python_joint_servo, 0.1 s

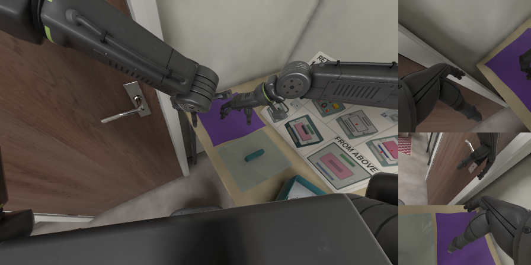R joints 118 69 -124 128 99 -41 -10, 412 -175 961, 0 1 -100, 45 89 0, 81, tips 13 -8 104, 20 86 105, 5 87 105, -8 33 56, -18 33 50. L joints 131 4 -121 119 83 -71 129, 429 -14 998, 1 0 -100, -95 -30 -1, 81, tips 12 11 103, 20 -88 105, 5 -90 105, -9 -34 55, -18 -33 50. Torso joints 693. Base. Camera 123 -10 1350, 54 -7 -84, -12 -99 0
right.servo_j([2.054, 1.200, -2.171, 2.241, 1.725, -0.710, -0.173])
right.gripper.move(0.081)
right.move_thumb(0.013, -0.008, 0.104)
right.move_index(0.020, 0.086, 0.105)
right.move_middle(0.005, 0.087, 0.105)
right.move_ring(-0.008, 0.033, 0.056)
right.move_little(-0.018, 0.033, 0.050)
left.servo_j([2.293, 0.070, -2.115, 2.081, 1.456, -1.232, 2.253])
left.gripper.move(0.081)
left.move_thumb(0.012, 0.011, 0.103)
left.move_index(0.020, -0.088, 0.105)
left.move_middle(0.005, -0.090, 0.105)
left.move_ring(-0.009, -0.034, 0.055)
left.move_little(-0.018, -0.033, 0.050)
torso.move(0.693)
base.move(0.000, 0.000, 0.000)

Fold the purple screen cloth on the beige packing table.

right.servo_j([2.049, 1.200, -2.176, 2.222, 1.714, -0.703, -0.157])
right.gripper.move(0.080)
right.move_thumb(0.013, -0.005, 0.104)
right.move_index(0.020, 0.085, 0.105)
right.move_middle(0.005, 0.085, 0.105)
right.move_little(-0.018, 0.033, 0.049)
left.servo_j([2.269, 0.047, -2.125, 2.048, 1.444, -1.226, 2.252])
left.move_thumb(0.012, 0.006, 0.104)
left.move_index(0.020, -0.087, 0.105)
left.move_middle(0.005, -0.088, 0.105)
left.move_little(-0.018, -0.033, 0.049)
